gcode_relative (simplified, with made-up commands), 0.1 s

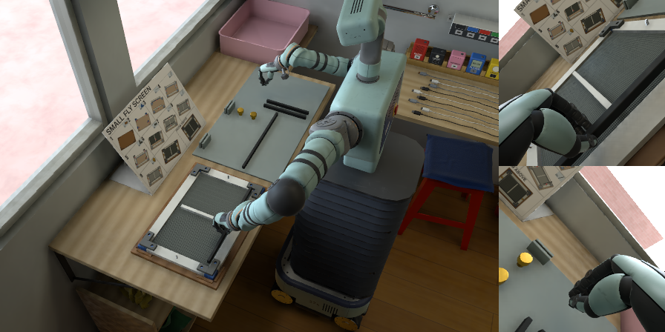R 458 -248 128, 10 0 -99, 99 0 10, 0, tips 13 37 104, 18 44 105, 4 41 105. L 303 430 64, 0 -6 -100, -100 7 -1, 5, tips 12 -30 104, 17 -48 105, 3 -47 105. Base. Camera -138 1202 1384, 28 -60 -75, -91 -42 0

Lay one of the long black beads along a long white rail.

T2 G91 G1 X0.6 Y0.4 Z0.2 A-0.2 B-0.9 C-0.4 S0.0
